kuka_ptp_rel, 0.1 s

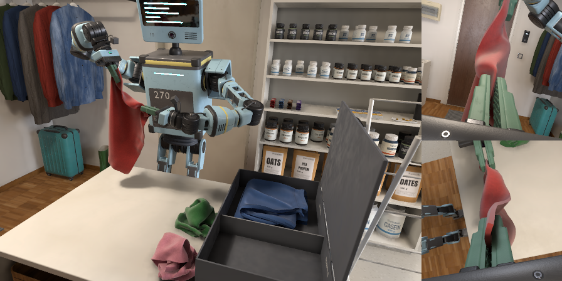R joints 127 29 -94 84 -51 79 -32, 463 -56 1293, 1 46 -89, 100 -1 0, 3. L joints 74 47 -74 96 0 44 -103, 468 67 1185, 1 -98 19, -100 -1 1, 6. Torso joints 514. Base. Camera 1453 667 1467, -90 -28 -35, -31 95 4

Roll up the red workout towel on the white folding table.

R: PTP_REL {A1 0.91, A2 -2.14, A3 -0.56, A4 -1.92, A5 -0.42, A6 2.33, A7 0.29}
R: GRIP(0.0)
L: PTP_REL {A1 -1.52, A2 -0.82, A3 1.03, A4 -0.59, A5 0.74, A6 0.61, A7 -1.46}
L: GRIP(4.4)
